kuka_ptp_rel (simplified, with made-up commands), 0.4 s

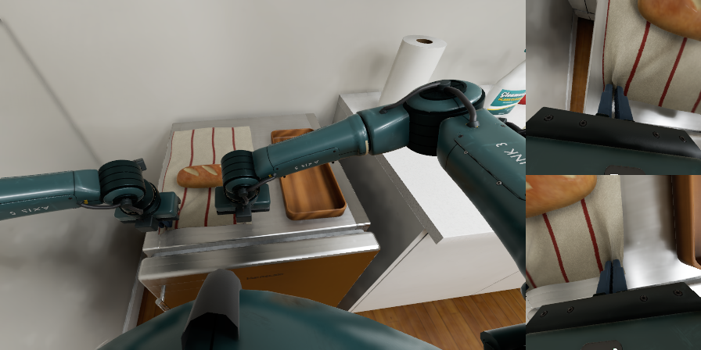R joints 86 16 -110 100 -113 70 -86, 443 -18 866, 25 0 -97, -6 -100 -1, 2. L joints 81 45 -105 112 -119 68 -109, 451 172 866, 26 -1 -96, -6 -100 -1, 7. Torso joints 425. Base. Head -9 46. Camera 109 -12 1353, 68 -11 -72, -15 -99 0

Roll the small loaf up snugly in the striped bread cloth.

R: PTP_REL {A1 1.40, A2 0.62, A3 0.86, A4 2.45, A5 0.97, A6 1.48, A7 0.99}
R: GRIP(0.0)
L: PTP_REL {A1 1.19, A2 1.11, A3 0.63, A4 2.64, A5 0.83, A6 1.67, A7 0.67}
L: GRIP(4.1)
